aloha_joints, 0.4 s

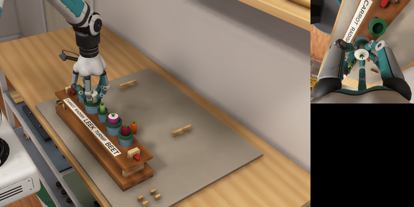R joints -29 20 117 0 43 49, 467 227 1016, 0 0 -100, 94 -33 0, 34, tips 0 -26 146, 23 -7 147, 14 19 146, -15 20 147, -25 -8 146. Torso joints 754. Base. Camera 9 -740 1729, 49 65 -58, 82 -58 4
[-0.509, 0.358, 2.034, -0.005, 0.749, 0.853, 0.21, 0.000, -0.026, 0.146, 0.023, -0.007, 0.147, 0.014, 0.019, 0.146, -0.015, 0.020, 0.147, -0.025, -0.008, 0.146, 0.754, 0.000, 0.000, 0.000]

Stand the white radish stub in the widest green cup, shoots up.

[-0.508, 0.369, 2.037, -0.005, 0.736, 0.850, 0.12, 0.000, -0.016, 0.142, 0.010, -0.003, 0.141, 0.007, 0.009, 0.141, -0.005, 0.008, 0.139, -0.014, -0.004, 0.141, 0.754, 0.000, 0.000, 0.000]
